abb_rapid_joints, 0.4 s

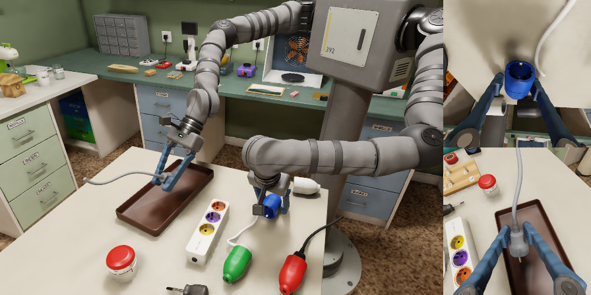R joints 84 10 -113 64 64 -42 72, 772 3 853, 65 22 -73, 33 -94 2, 25. L joints 54 29 -63 73 -142 124 22, 503 167 780, -39 -19 -90, 44 -90 -1, 57. Camera 956 603 1345, -45 -72 -53, -85 53 1
T_ROB_R: MoveAbsJ [84.1,10.2,-112.7,63.6,64.4,-41.7,72.3], vmax, fine, tool0;
T_ROB_R: g_MoveTo 25.4;
T_ROB_L: MoveAbsJ [54.3,28.8,-62.8,73.1,-141.9,123.8,22.0], vmax, fine, tool0;
T_ROB_L: g_MoveTo 56.6;

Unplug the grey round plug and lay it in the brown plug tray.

T_ROB_R: MoveAbsJ [82.6,9.5,-112.9,62.0,62.8,-40.8,72.4], vmax, fine, tool0;
T_ROB_R: g_MoveTo 0.0;
T_ROB_L: MoveAbsJ [56.1,29.4,-63.2,74.0,-141.3,125.7,21.8], vmax, fine, tool0;
